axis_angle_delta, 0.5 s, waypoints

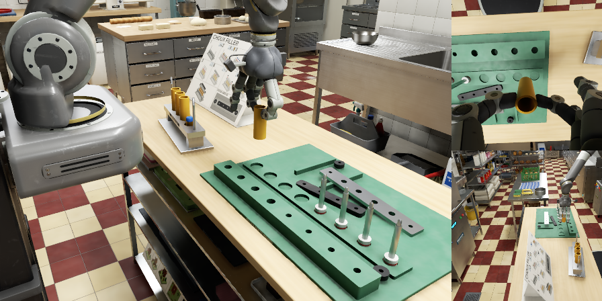R 533 113 1025, 0 0 -100, 10 99 1, 26, tips 0 -27 157, 30 95 177, 0 23 159, -30 98 176. Base. Camera -19 -650 1375, 46 78 -44, 86 -51 0

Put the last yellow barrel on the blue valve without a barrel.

position: -0.3 19.2 3.4; rotation: 0.00 0.00 1.00 30.4; gripper: 1.1; thumb: 0.0 1.1 -0.4; index: 0.0 0.0 0.0; middle: 0.0 -1.8 -0.9; ring: 0.0 0.0 0.0
base: 0.0 0.0 0.0
